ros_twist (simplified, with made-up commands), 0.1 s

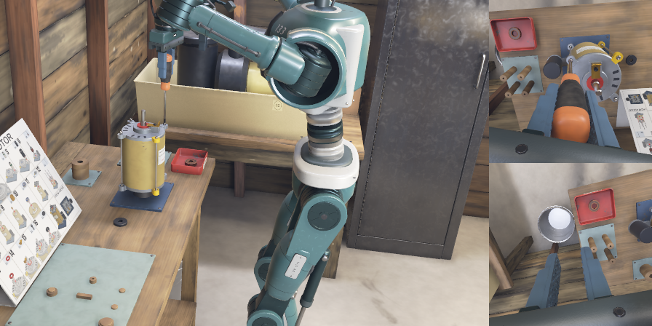R 373 -311 383, 0 -1 -100, 0 100 -1, 25. L 431 -51 371, 1 0 -100, 29 96 0, 29. Base. Camera 61 1607 921, 7 -90 -43, -99 -11 7

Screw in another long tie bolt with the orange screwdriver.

right_twist: {linear: {x: 0.000, y: 0.000, z: 0.000}, angular: {x: 0.00, y: 0.00, z: 0.00}}
right_gripper: {position: 0.025}
left_twist: {linear: {x: -0.003, y: 0.002, z: 0.005}, angular: {x: 0.02, y: -0.03, z: -2.17}}
left_gripper: {position: 0.001}
cmd_vel: {linear: {x: 0.000, y: 0.000}, angular: {z: 0.00}}
